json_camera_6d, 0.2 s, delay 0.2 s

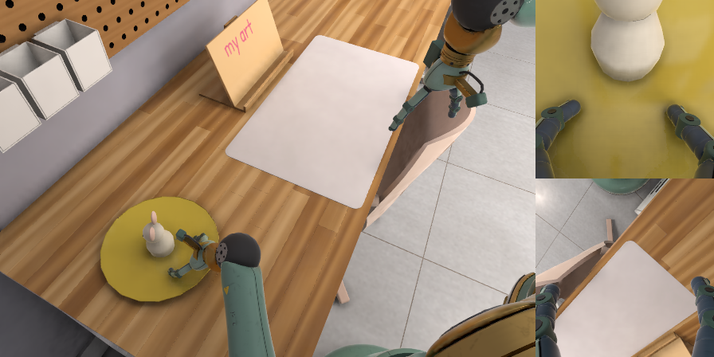R 224 -86 505, -3 61 79, -95 23 -21, 83, tips 0 -50 96, 0 49 97. L -158 143 659, -66 16 73, 45 -70 56, 57, tips 0 34 97, 0 -34 96. Camera 627, 3 -61 -79
{"right": {"position": [0.224, -0.086, 0.505], "rotation": [0.310, 0.759, -0.573, -0.950, 0.227, -0.214], "gripper": 0.083, "thumb": [0.000, -0.050, 0.096], "index": [0.000, 0.049, 0.097]}, "left": {"position": [-0.158, 0.143, 0.659], "rotation": [-0.602, -0.695, -0.393, 0.446, -0.701, 0.557], "gripper": 0.057, "thumb": [0.000, 0.034, 0.097], "index": [0.000, -0.034, 0.096]}}

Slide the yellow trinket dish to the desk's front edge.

{"right": {"position": [0.223, -0.086, 0.505], "rotation": [0.310, 0.759, -0.572, -0.950, 0.227, -0.214], "gripper": 0.083, "thumb": [0.000, -0.049, 0.096], "index": [0.000, 0.049, 0.097]}, "left": {"position": [-0.142, 0.149, 0.660], "rotation": [-0.607, -0.694, -0.387, 0.445, -0.700, 0.558], "gripper": 0.059, "thumb": [0.000, 0.036, 0.097], "index": [0.000, -0.034, 0.097]}}
